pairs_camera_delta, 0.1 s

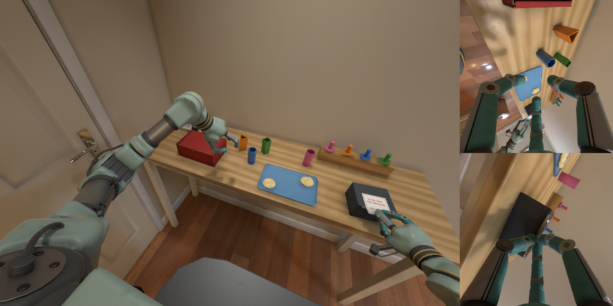R 504 205 589, 12 -33 94, 11 -93 -34, 0, tips 0 -8 147, 7 5 146, -6 6 147. L -1 -36 700, 50 41 76, -10 -85 53, 42, tips 0 29 147, 25 -15 147, -25 -14 147. Base. Head 23 41. Camera 627, 0 -75 -66

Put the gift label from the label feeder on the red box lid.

R: position x=-1 y=-4 z=-7 rotation rx=-0.2 ry=+0.0 rz=+0.0 grip=-1 thumb thumb_x=+0 thumb_y=+7 thumb_z=-4 index index_x=-7 index_y=-6 index_z=-5 middle middle_x=+6 middle_y=-6 middle_z=-5 | L: position x=+0 y=+0 z=+0 rotation rx=+0.1 ry=+0.0 rz=+0.0 grip=+1 thumb thumb_x=+0 thumb_y=+0 thumb_z=+0 index index_x=+0 index_y=+0 index_z=+0 middle middle_x=+0 middle_y=+0 middle_z=+0 | base forward=+0 left=+0 turn_left=+0.0
